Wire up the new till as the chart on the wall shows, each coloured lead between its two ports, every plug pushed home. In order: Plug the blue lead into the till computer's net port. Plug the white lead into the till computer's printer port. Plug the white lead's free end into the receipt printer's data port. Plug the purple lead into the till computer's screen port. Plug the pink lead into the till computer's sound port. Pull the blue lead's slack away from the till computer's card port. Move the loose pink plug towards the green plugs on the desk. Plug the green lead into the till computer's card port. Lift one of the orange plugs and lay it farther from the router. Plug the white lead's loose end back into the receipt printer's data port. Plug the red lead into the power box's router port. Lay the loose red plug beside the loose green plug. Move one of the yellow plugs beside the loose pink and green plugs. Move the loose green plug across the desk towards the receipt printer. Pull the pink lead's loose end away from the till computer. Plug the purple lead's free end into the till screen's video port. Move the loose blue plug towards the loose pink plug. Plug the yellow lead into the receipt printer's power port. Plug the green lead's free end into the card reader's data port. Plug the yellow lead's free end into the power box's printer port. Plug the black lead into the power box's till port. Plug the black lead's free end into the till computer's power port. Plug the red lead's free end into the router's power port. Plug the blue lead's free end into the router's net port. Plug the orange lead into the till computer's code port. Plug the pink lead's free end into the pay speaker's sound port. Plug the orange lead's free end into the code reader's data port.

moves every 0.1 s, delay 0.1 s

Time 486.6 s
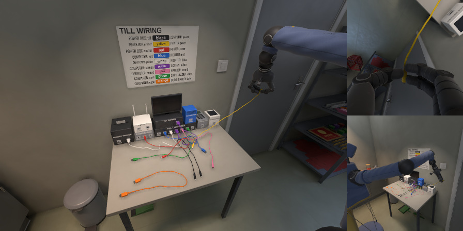C533 R642592464532588534427500569002t500486659i515508661m485512661e653521335 E483532

R504494500
R504494500
R504494499
R503494499
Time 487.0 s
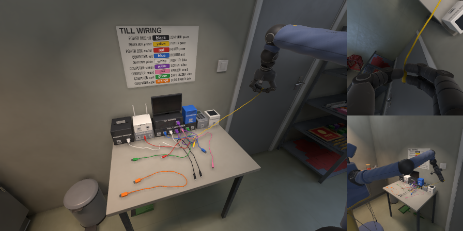C533 R644590464532588534427500569002t500486659i515508661m485512661e653521334 E483532

R502496499
hold
hold
hold
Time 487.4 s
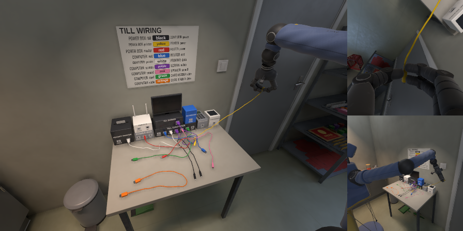C533 R645590465532588534427500569002t500486659i515508661m485512661e653521334 E483532

hold
hold
hold
R499497498
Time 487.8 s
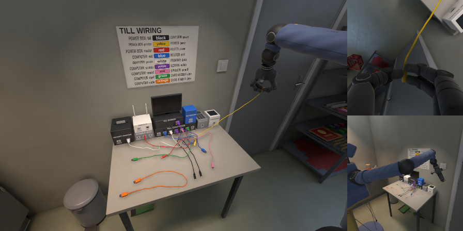C533 R645590465532588534427500569002t500486659i515508661m485512661e653521334 E483532

hold
hold
hold
R499498498
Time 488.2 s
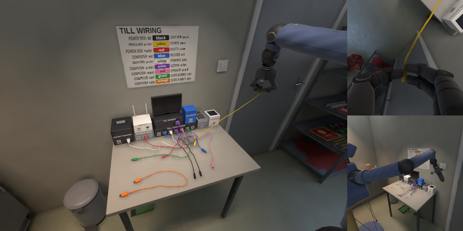C533 R645590465532588534427500569002t500486659i515508661m485512661e653521334 E483532

hold
hold
hold
hold
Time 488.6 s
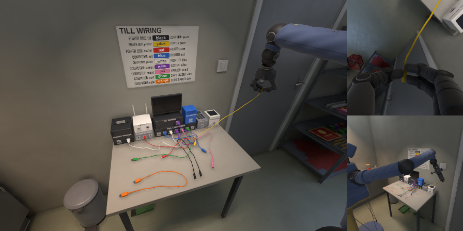C533 R645590465532588534427500569002t500486659i515508661m485512661e653521334 E483532

hold
hold
hold
hold
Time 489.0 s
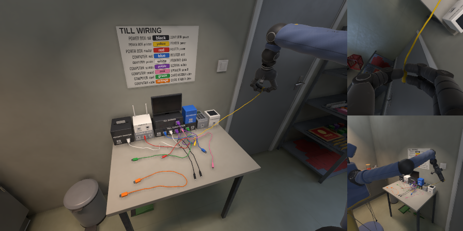C533 R645590465532588534427500569002t500486659i515508661m485512661e653521334 E483532

hold
hold
hold
hold
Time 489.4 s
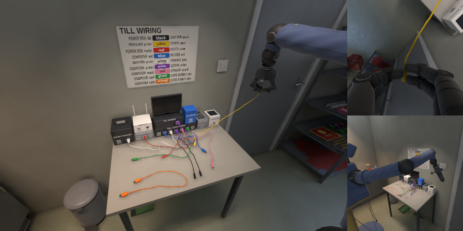C533 R645590465532588534427500569002t500486659i515508661m485512661e653521334 E483532

hold
hold
R500496498
R502495499
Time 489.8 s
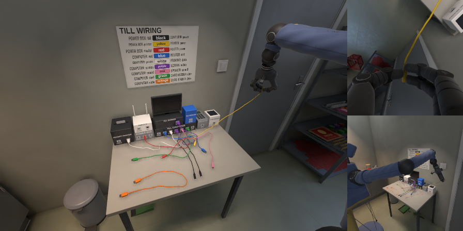C533 R645589464532588534427500569002t500486659i515508661m485512661e653520334 E483532

R503494499e498498502
R504494500e498497501
R504494500
R504495499
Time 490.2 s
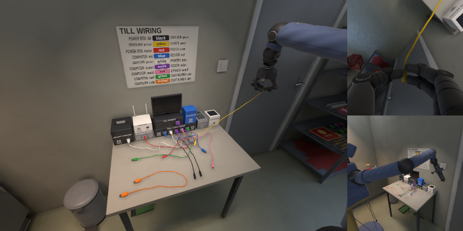C533 R647588465532588534427500569002t500486659i515508661m485512661e653519334 E483532

R504494499
R504494499
R504494500
R504494500
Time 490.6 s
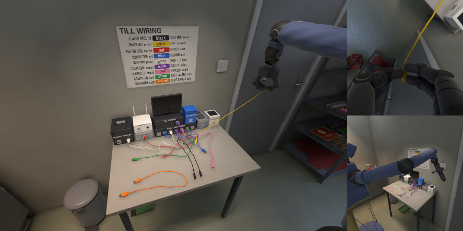C533 R649587465532588534427500569002t500486659i515508661m485512661e653519334 E483532

R503494499
R504494499
R504494499
R504494499
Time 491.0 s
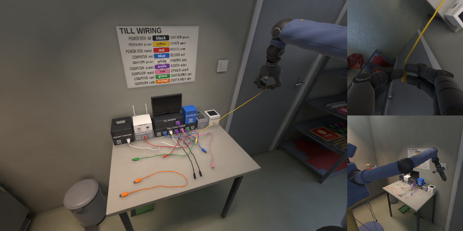C533 R651585466532588534427500569002t500486659i515508661m485512661e653519334 E483532

R503494500
R504494500
R504494499
R504495499
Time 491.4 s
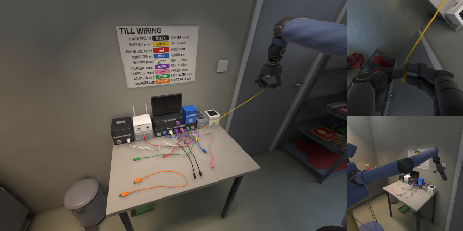C533 R653583466532588534427500569002t500486659i515508661m485512661e653518334 E483532

R504494499
R504494499
R504494499e497497502
R504494500
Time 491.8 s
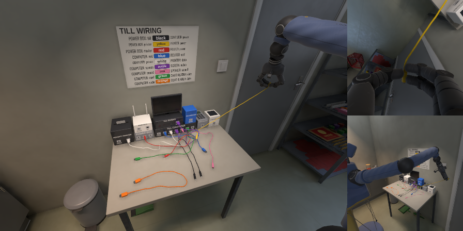C533 R654582466532588534427500569002t500486659i515508661m485512661e652518333 E483532

R503493500
R504494499
R504494499
R505494499
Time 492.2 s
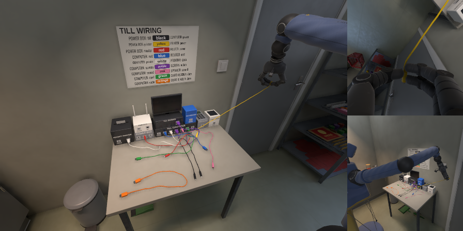C533 R656580467532588534427500569002t500486659i515508661m485512661e652517333 E483532

R499498498
hold
hold
hold
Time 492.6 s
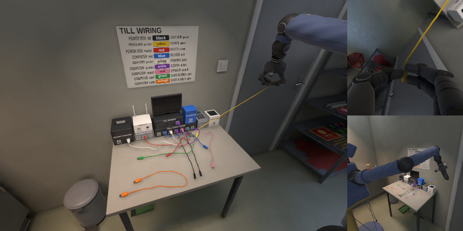C533 R656580467532588534427500569002t500486659i515508661m485512661e652517333 E483532

hold
hold
hold
hold
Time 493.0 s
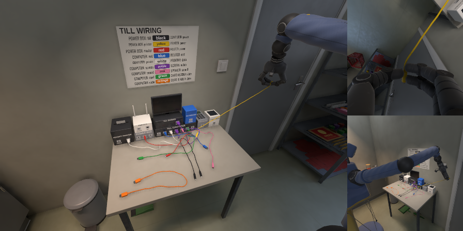C533 R656580467532588534427500569002t500486659i515508661m485512661e652517333 E483532

hold
hold
R500503500
R502509502501499499500
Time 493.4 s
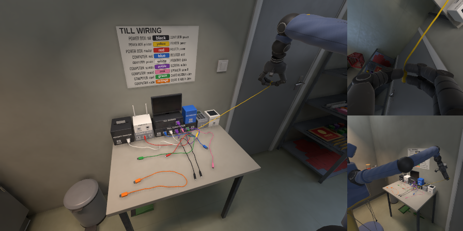C533 R656581467532588534427500569002t500486659i515508661m485512661e652517334 E483532

R504520504502498498500
R505528506503498497500
R506535508504498497500e507519500
R507538510504497497500e507519499
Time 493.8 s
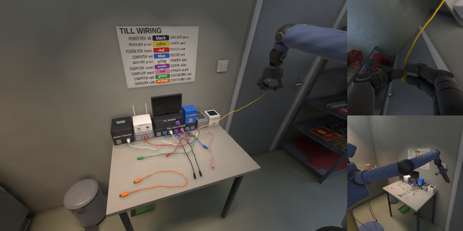C533 R659593471535586538426501567002t500486659i515508661m485512661e654523333 E483532

R507539510505497497500e508523500
R507540510505497497500e508529501
R507540511505498497500e506531503
R506540513505498497500e504531504
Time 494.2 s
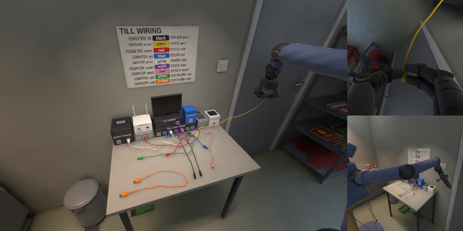C533 R662610476537582543424501565002t500486659i515508661m485512661e657532333 E483532

R504539515505498496500e500526507
R503538516505498496500e497520508
R503537517505498497500e494516511
R503537518506499497500
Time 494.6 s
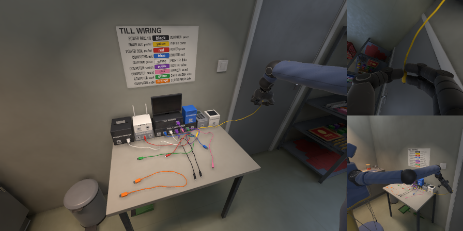C533 R665627483541577549422501563002t500486659i515508661m485512661e656540337 E483532

R502538518506499497500
R502538517505499497500
R502538515504499498500
R501540513503499499500e485518518
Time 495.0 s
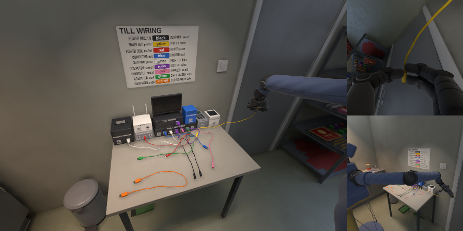C533 R666644491543573553422501563002t500486659i515508661m485512661e652547342 E483532

R500541511502499499500e482516518
R499539510e482521520
R499535509e486529516
R500530507502500500500
